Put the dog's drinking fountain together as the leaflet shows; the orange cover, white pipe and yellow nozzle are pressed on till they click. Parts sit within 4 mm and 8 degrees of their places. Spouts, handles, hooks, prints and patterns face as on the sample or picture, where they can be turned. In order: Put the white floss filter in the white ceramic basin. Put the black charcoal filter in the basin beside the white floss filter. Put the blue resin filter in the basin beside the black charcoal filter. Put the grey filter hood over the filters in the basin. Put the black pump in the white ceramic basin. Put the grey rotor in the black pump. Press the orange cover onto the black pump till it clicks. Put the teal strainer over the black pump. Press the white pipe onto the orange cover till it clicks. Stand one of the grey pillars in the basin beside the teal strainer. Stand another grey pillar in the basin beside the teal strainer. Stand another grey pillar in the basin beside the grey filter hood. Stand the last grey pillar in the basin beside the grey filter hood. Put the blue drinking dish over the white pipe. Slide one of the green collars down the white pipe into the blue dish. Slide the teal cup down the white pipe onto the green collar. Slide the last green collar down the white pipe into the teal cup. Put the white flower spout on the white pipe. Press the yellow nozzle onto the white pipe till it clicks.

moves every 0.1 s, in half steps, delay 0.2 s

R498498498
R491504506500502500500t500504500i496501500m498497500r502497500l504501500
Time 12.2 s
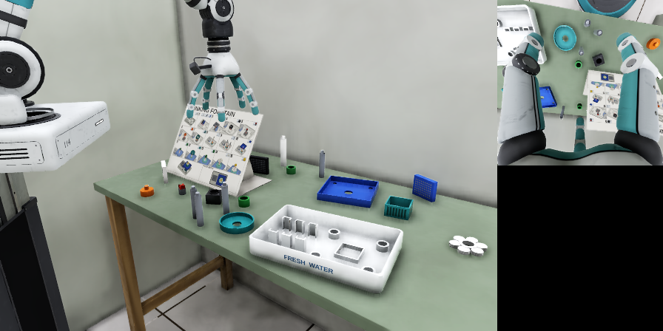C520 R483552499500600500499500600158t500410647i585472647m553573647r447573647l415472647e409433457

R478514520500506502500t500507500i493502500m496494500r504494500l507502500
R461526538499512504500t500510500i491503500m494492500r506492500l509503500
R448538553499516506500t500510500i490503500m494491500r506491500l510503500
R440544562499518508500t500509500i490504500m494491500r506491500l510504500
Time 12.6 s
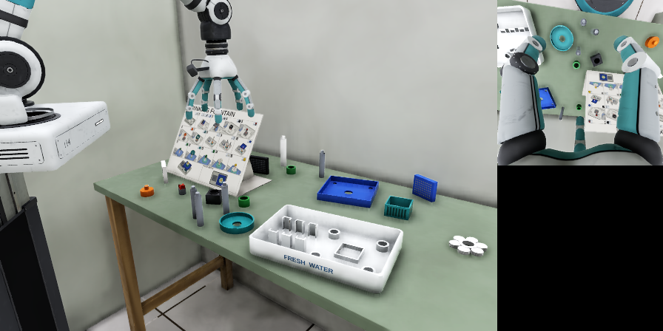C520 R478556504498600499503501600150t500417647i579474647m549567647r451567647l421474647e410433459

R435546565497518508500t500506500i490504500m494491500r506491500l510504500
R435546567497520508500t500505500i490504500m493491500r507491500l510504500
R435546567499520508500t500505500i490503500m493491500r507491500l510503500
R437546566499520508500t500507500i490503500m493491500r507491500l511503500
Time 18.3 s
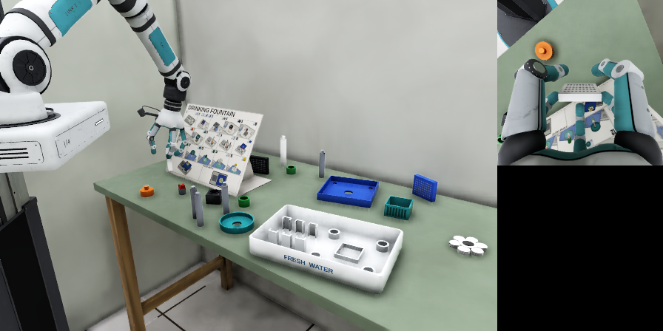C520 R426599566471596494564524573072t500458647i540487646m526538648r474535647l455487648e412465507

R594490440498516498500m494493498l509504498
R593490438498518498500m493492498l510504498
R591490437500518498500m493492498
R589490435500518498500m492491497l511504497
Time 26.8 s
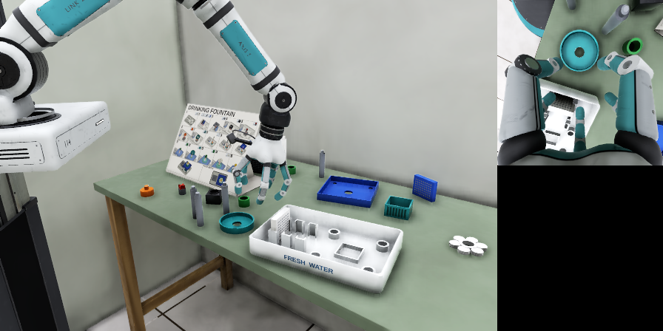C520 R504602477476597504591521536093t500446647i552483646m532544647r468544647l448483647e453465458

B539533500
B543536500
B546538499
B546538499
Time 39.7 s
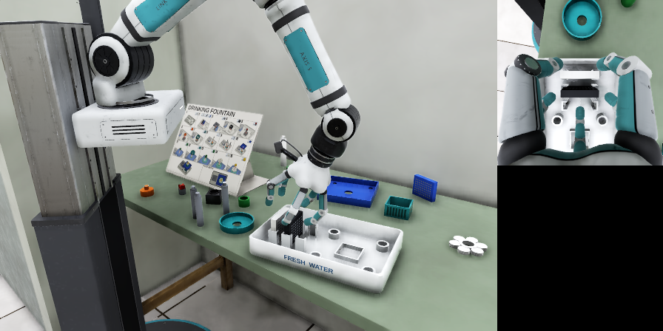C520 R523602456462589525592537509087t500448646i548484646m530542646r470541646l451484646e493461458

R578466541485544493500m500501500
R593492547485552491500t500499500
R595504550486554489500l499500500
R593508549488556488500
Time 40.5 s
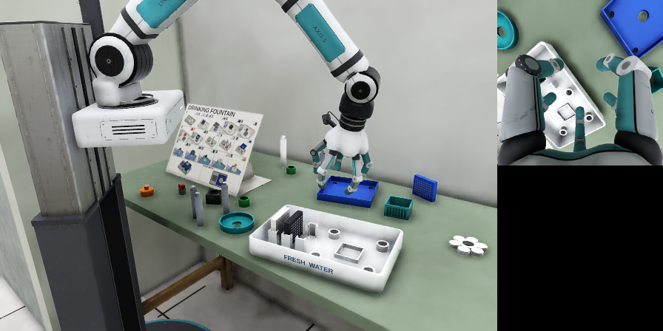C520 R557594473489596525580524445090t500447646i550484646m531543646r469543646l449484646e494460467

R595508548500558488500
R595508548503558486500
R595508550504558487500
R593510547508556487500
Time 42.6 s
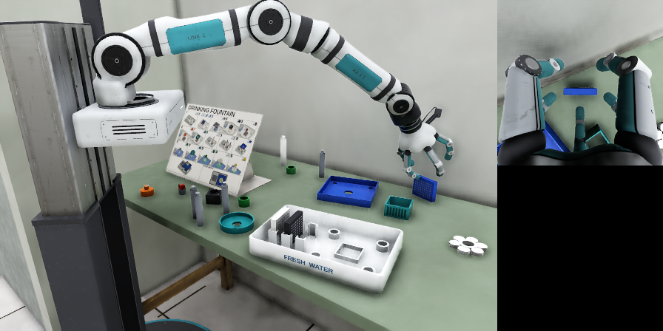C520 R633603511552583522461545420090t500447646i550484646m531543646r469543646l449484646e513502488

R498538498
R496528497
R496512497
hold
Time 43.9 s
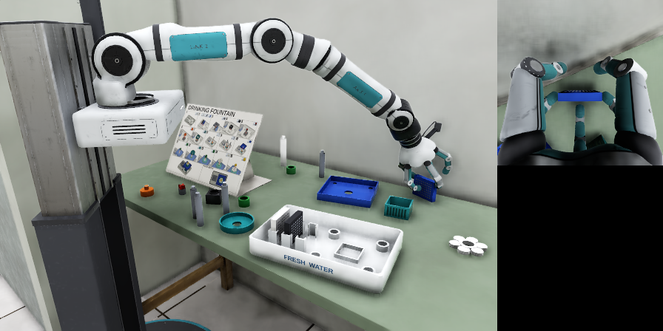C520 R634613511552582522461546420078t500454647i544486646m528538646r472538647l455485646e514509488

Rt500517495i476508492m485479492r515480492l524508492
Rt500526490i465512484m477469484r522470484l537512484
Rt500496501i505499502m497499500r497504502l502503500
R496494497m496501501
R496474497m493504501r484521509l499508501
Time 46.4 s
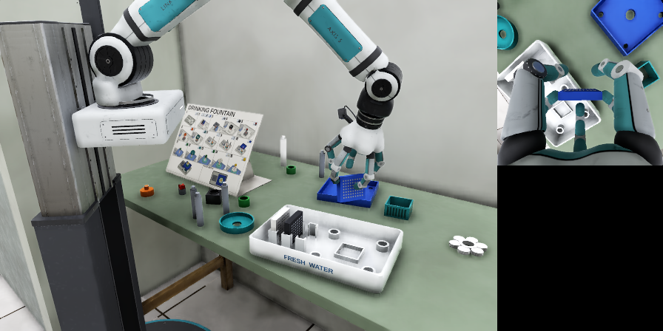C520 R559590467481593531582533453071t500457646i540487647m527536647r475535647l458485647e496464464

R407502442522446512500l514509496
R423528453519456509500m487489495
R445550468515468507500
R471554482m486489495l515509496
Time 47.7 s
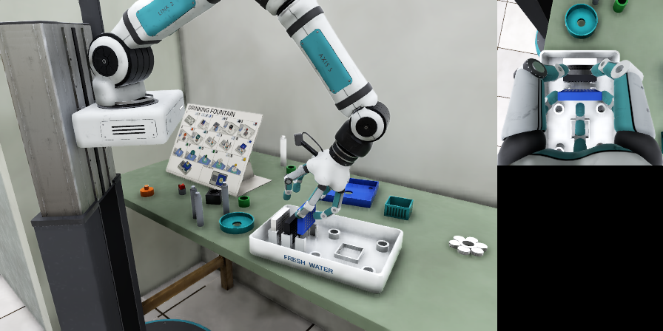C520 R530600450453583531588545512071t500457646i540487647m527536647r475535647l457486647e498471453

R496518499
R498512500l520512493
Rm483485494
Rl521512493
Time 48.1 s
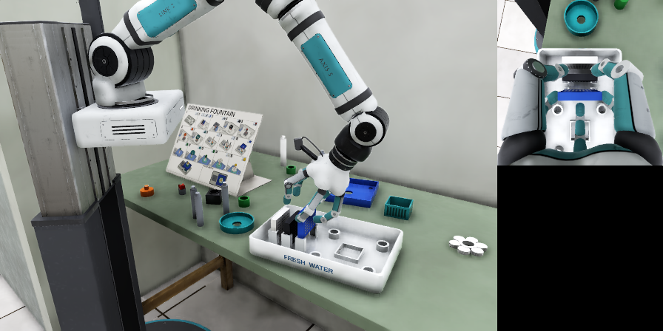C520 R530603450454583531589545513071t500457646i540487647m527536647r475535647l457486647e499472453

hold
R498500500l522512492
R498514500m482484493l522513492
R498528500
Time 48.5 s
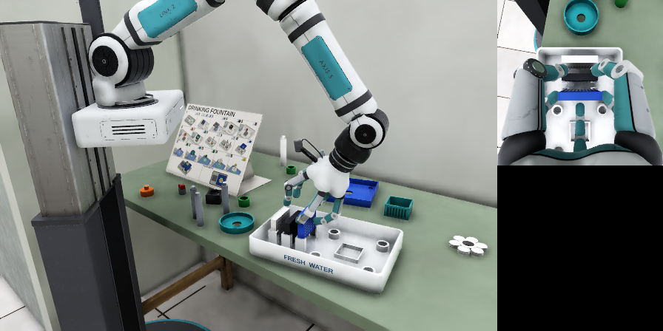C520 R530604450454583531589545513071t500457646i540487647m527536647r475535647l457486647e499473452

R498532500l522513492
R500526500m481483492l523513492
R498514502
Rl523513491
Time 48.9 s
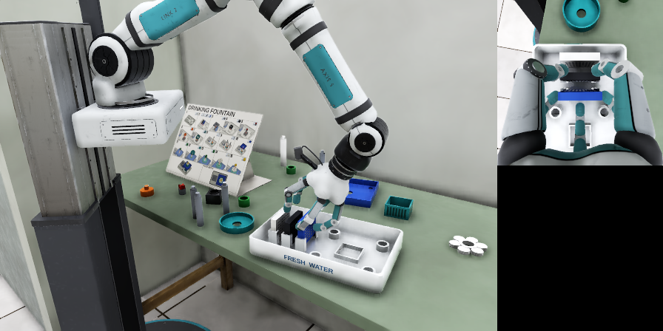C520 R530610450454583532588545513071t500457646i540487647m527536647r475535647l458486647e501477452

R498498500m480482492
Rl524514491
Rt500487500i512496500m497499499r493509500l502503499
Rt500475500i516495501m510513501r491513501l484495501
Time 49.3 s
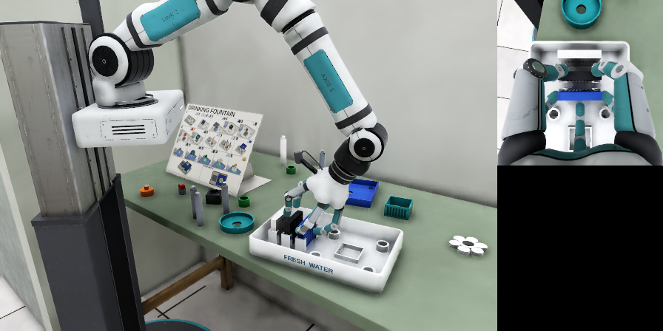C520 R530611451454583531589545513071t500457646i540487647m527536647r475535647l458486647e501477452

Ri516495501m510513501r491513501
Ri515495500m510513501r491512500l484495501
Ri511497499m509512499r493510499l486495499
Rm505508498
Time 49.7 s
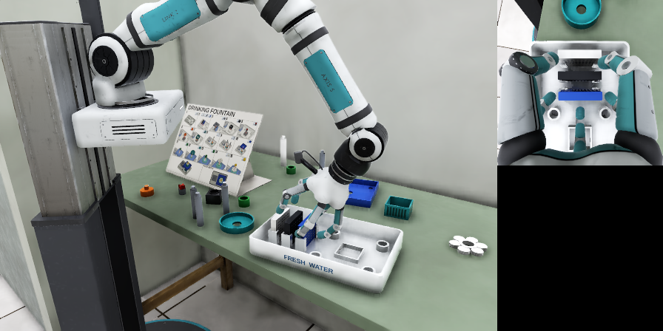C520 R530611450454583531589545513104t500435647i555482648m534546648r466546648l446482648e501477452

Rm502504499r497504499l495498499
Rm500501499
hold
hold
hold
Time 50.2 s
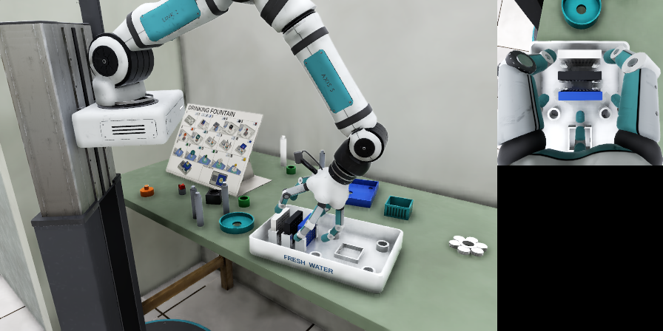C520 R530611450454583531589545513119t500433646i564480647m540554647r460555647l436479647e501477452

R498476500t500505500i496501500m498497500r501498499l502501499
R498450502t500508500i493502500m496495500r504495499l505502499
R500422512498500500500t500511500i490503500m494492500r505493500l508503500
R501412527496502499500t500509500i489503500m493491500r506491500l510503500
R505434560494504497500t500506500i489503500m493490500r507490500l511504500
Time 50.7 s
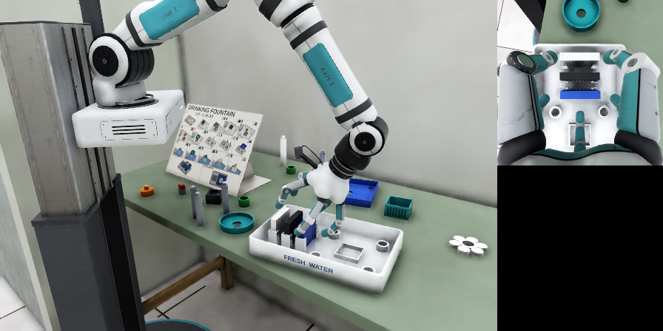C520 R530604451454583531589545512111t500438646i560481647m538551647r462552646l439480646e498471453

R508468591494506497500t500504500i489504500m493490500r507490500l511504500
R509494607492508497500t500506500i489504500m493490500r507490500l511504500
R510506610492508497500t500508500i489504500m493490500r507491500l511504500
R508510609492508497500t500510500i488504500m493490500r507491500l511504500
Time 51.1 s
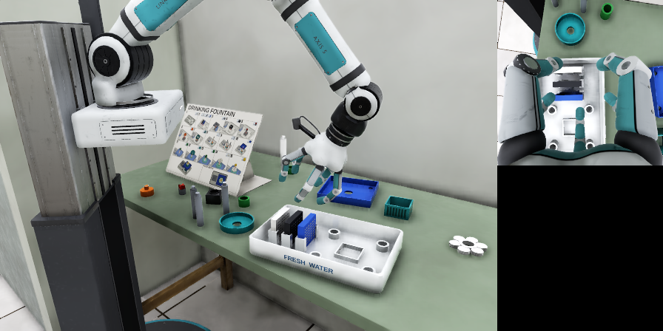C520 R532593465457585529590543507088t500446646i547485647m530540647r470541646l451484647e495461464

R508512609492510497500t500511500i488503500m493490500r507491500l512504500
R511510608493510495500t500512500i495501500m497496500r506492500l511503500
R509510607493508495500t500511500i495501500m497496500r503496500l505501500
R509510607493508495500t500504500m498498500r502497500l504501500
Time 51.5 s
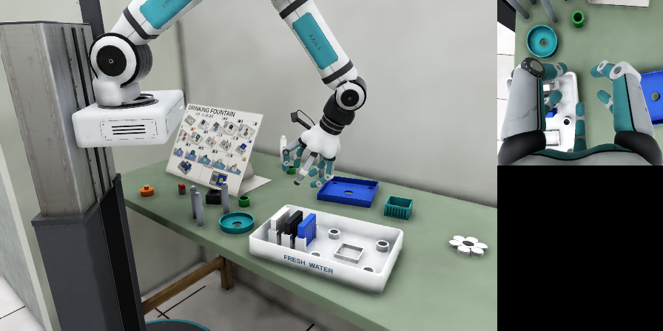C520 R534595486460588526591542500065t500456646i536489647m523531647r477532646l462488647e495461474

R508510609493510495500t500504500
R503510608493510495500t500505498i492503497m495493497r505492497l509503497
R497512607493510495500t500501500i499500500m500499500r501499500l501500500
R491512606495510493500t500502500i496502499m498497499r502497499l504501499
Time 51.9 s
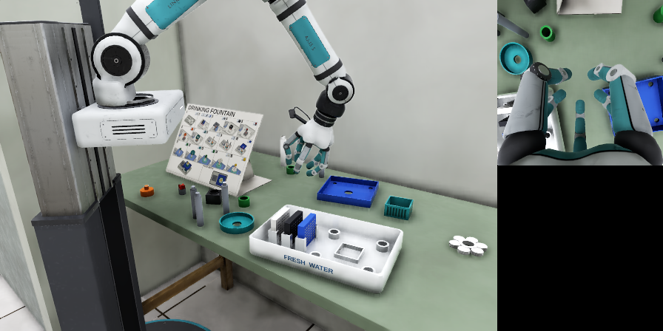C520 R537598510465591523592538491052t500465646i531489647m520527647r480527646l468490647e495461488

R485510605495510493500t500499501i503499501m502503501r498503501l497499501
R477510606493510495500
R471510604493510495500
R463512603493510493500
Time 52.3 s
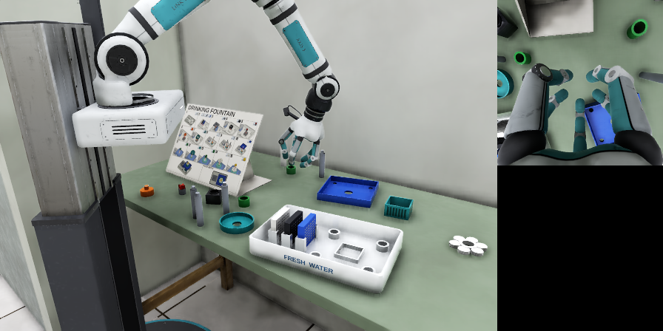C520 R535601536471594519593533482047t500468646i529491646m518525646r482525646l471491646e493463504

R459512600493510493500
R454512597493510495500
R452510597495510495500
R448510596495510493500
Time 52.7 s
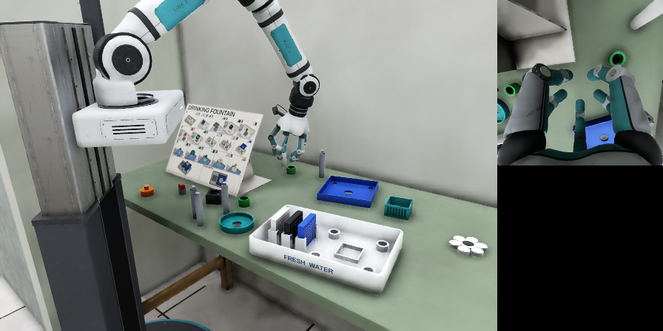C520 R529604556476596516592528474049t500468646i530490646m519526646r481526646l470490646e489464514

R444510594495510493500
R439512590495510493500
R437512588495510495500
R435510588495510495500
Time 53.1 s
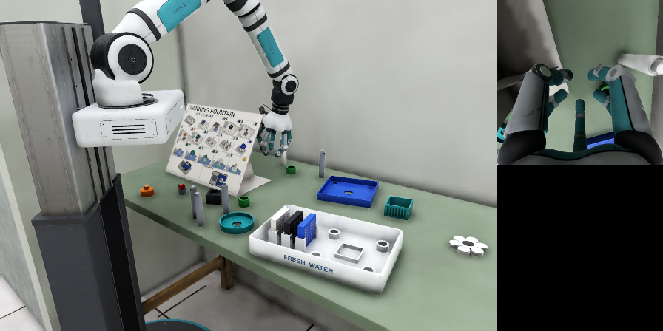C520 R518607577481597512591522466049t500468646i530490646m519526646r481526646l470490646e481466527

R433510587493510493500
R432510585495510493500
R430510585495510493500
R426510582495510493500
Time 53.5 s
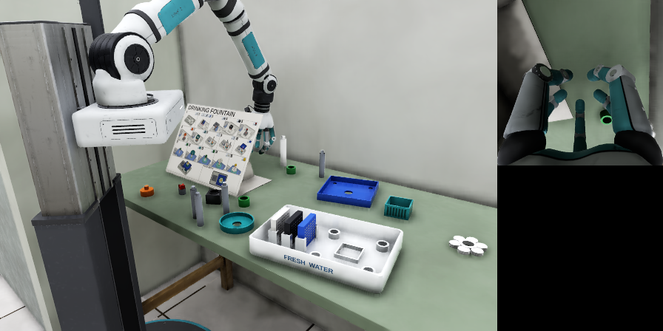C520 R505610596486599508589516458049t500468646i530490646m519526646r481526646l470490646e473470539

R424510580495510493500
R425510578497510493500
R423510577497510495500
R421510577495510495500
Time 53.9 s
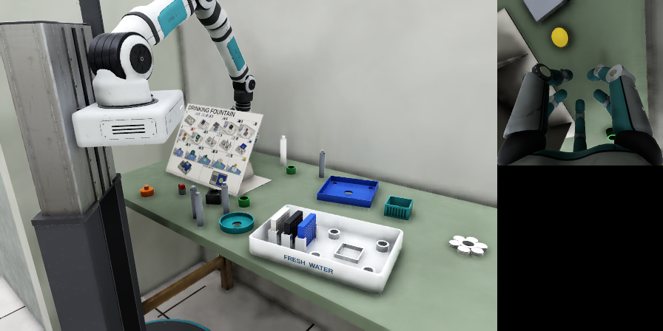C520 R488613617492600504586509450049t500468646i530490646m519526646r481526646l470490646e460477551

R421510575495510493500
R426510572497510493500
R432508563497508493500
R449506546499506496500
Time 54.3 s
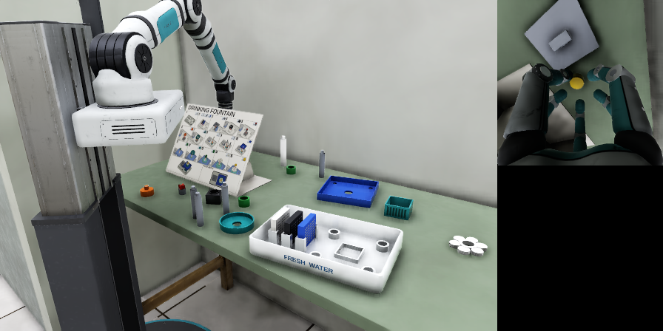C520 R473615631497600501583503444049t500468646i530490646m519526646r481526646l470490646e452484558

R466502528500504498500
R485500514
R495498503
R498500498500500500500
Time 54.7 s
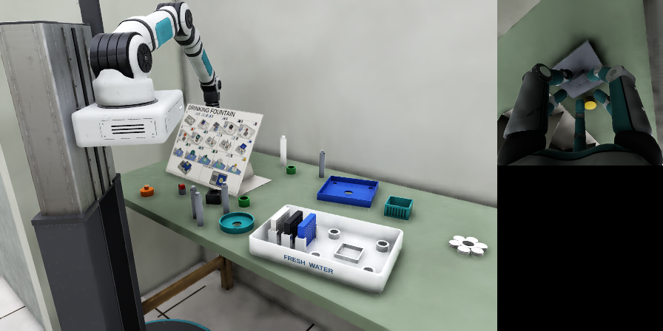C520 R462617643500600499580500440049t500468646i530490646m519526646r481526646l470490646e444493563

hold
R500498498
hold
hold
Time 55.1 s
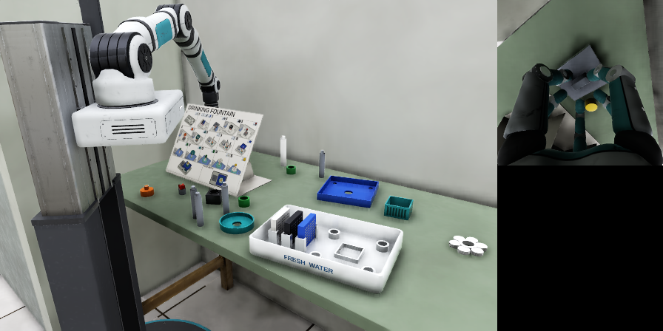C520 R461617643500600499580499440049t500468646i530490646m519526646r481526646l470490646e444493563

hold
R501498496
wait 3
R500510498
R502522498
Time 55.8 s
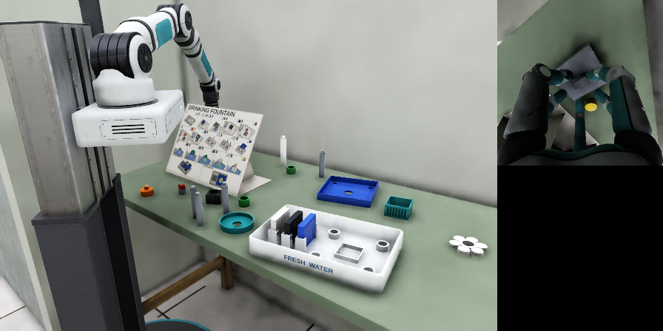C520 R462617643500600499580500440049t500468646i530490646m519526646r481526646l470490646e444493563

R503524496
R502518498502502500500
hold
hold
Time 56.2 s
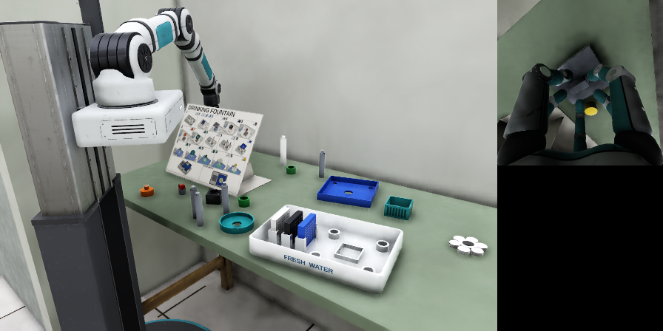C520 R462621643500600499580500440049t500468646i530490646m519526646r481526646l470490646e444496563

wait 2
Rt500501500i499500500m499499500l501500500
Rt500505500i496502500m497497500r502497500l504501500
Rt500508500i493503500m495494500r504494500l507503500
Rt500510500i490503500m494492500r506491500l510503500
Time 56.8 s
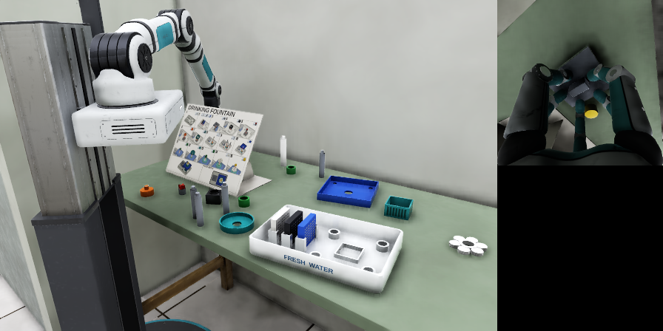C520 R462622643500600500579500439049t500468646i530490646m519526646r481526646l470490646e445497563

Rt500511500i489503500m494491500r507491500l511504500
Rt500512500i489503500m493490500r507491500l511504500
Rt500512500i501499499m493490500r507491500l499499499
Rt500505500m495493500r506492500
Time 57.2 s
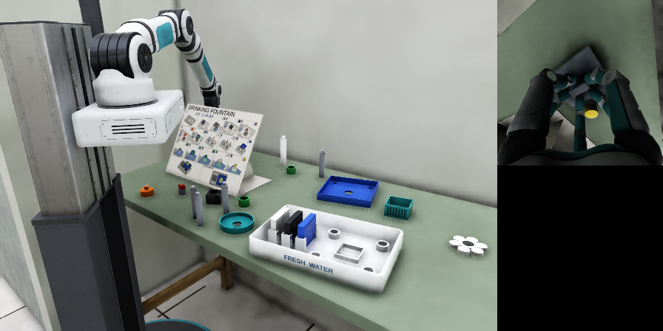C520 R462622643500600500580500439030t500478647i524493647m514519647r486519646l477493647e445497563

Rt500499500r503496500l499498498
Rt500507496i486504495m496493495r504494495l514504495
Rt500519489i471509486m488481485r512482485l528509486
Rt500528480i462512475m481473472r518473473l538512474
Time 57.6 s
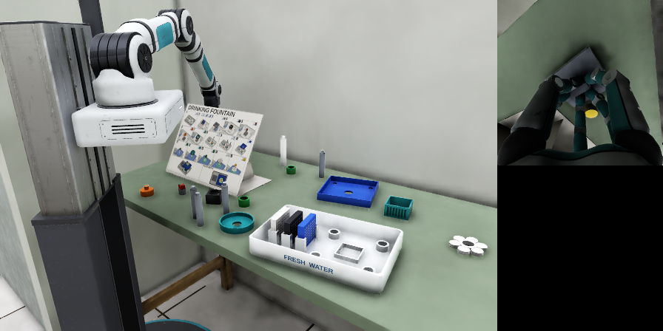C520 R462622643500600500579500439015t500484648i525492647m508512648r492512648l475492647e445497563

R498496498t500529479i460511470m480470469r519471470l540510470
R500476498t500527480m481470470r518471471l540509471
R501448496i461510471m482470471r517471472
R508418489500502500500
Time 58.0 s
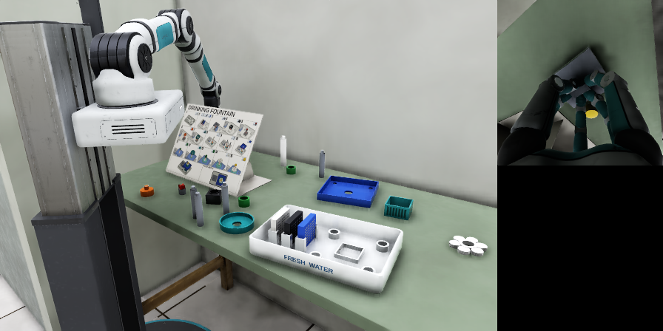C520 R462622643500600500580500439010t500487646i522495647m506511646r494512645l478495647e445497563

R518400481500506500500m483470472r517471473
R537404462500512500500
R557424443500518500500i460509471l540508471
R572450430500522500500
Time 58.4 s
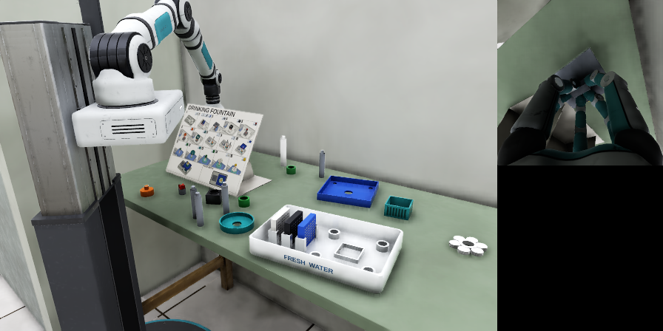C520 R465604640500600500578500437010t500487646i522495647m506511646r494511645l478495647e446480557

R579470423500524500500
R581480421500526500500i460509470m484470472r516472473l541508470
R582482419500526498500
R580482419500526498500
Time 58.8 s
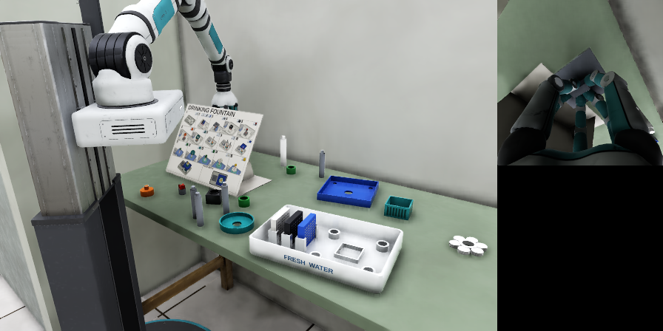C520 R478595627500600501568501427010t500487646i522495647m506511646r494511645l478495647e451470550

R580482419500526500500m484471473r515472475
R581482421500526500500
R581482421498526500500
R580482419498526500500
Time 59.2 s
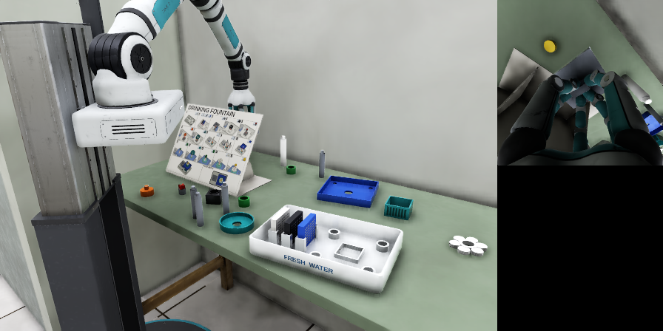C520 R498591608500600502550501413010t500487646i522495647m506511646r494511645l478495647e461461539

R580482419500526498500i459509469m485471474l541508469
R580482419500526498500
R578482417500526500500
R575482414500526500500r514472476
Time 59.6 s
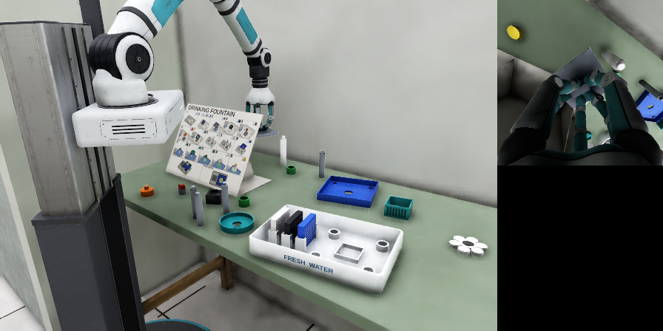C520 R514589594501600502535501406010t500487646i522495647m506511646r494511645l478495647e467458532

R569480411500526498500
R562480408500528498500
R556480403500528500500m486471475
R549480397500528500500i459508468
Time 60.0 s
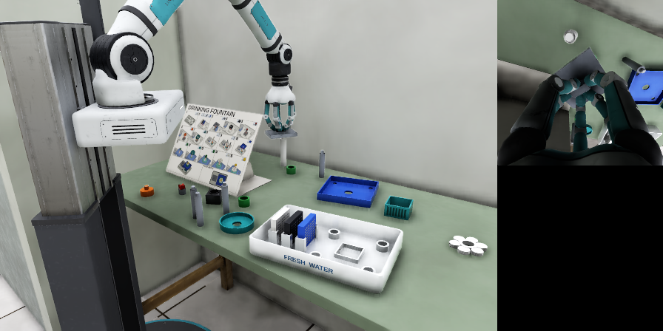C520 R532585573501600502513502401010t500487646i522495647m506511646r493511645l478494647e474454520

R542480394500528500500
R528480389500530500500i458508468r513473477l542508468
R517480387500530500500
R502480387500528500500
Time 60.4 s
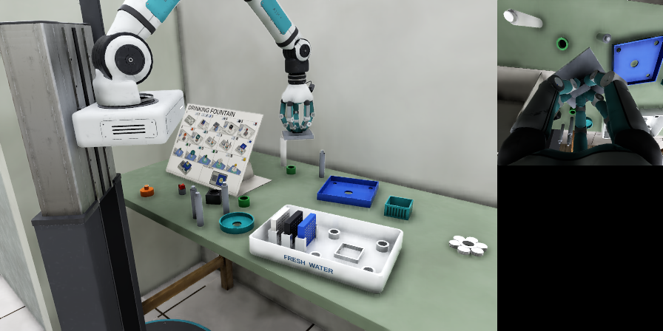C520 R542581554501600503494503400010t500487646i522495647m506511646r493511645l478494647e477450511

R492482387500526500500m487471476r513473478
R478484388500524500500
R467484390500524500500
R456484394500522500500
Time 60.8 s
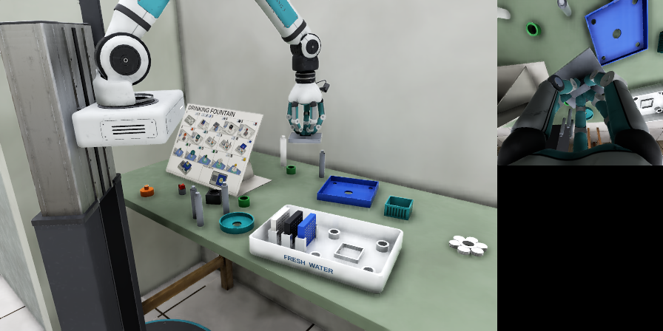C520 R543578530501600503473503404010t500487646i522494647m506511646r493511645l478494647e474444499

R448486397500520500500
R439488399500518500500i458508467m488472477r512473479
R434488405500518500500
R432488414500516500500
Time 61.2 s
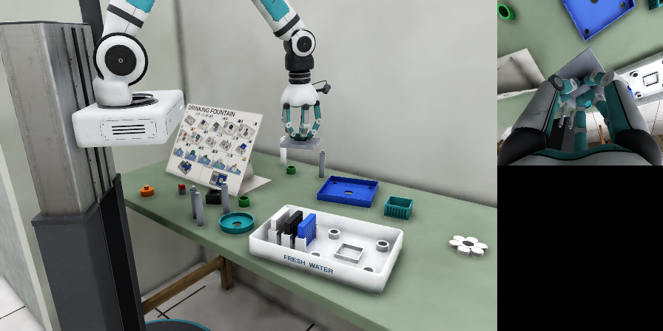C520 R535575507502600504458504409010t500487646i522494647m506511646r493511645l478494647e466437488

R434490425498512502500
R447494444498508502500
R464496463500506502500
R483496481t500527481m489472478r511473480
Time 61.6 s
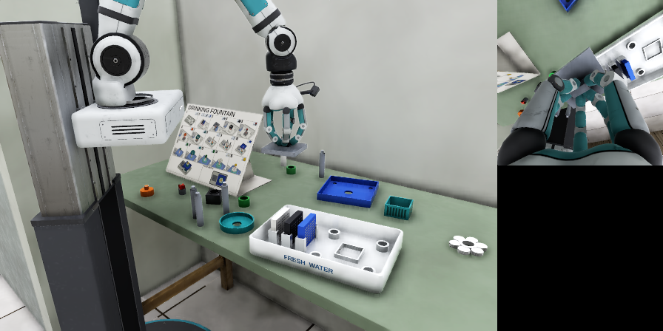C520 R520573487502600504447504415010t500487646i522494647m506511646r493511645l478495647e453431480

R495498493
R498498498498500500500
R498498500
R498498500i457508466r510474480l543507467
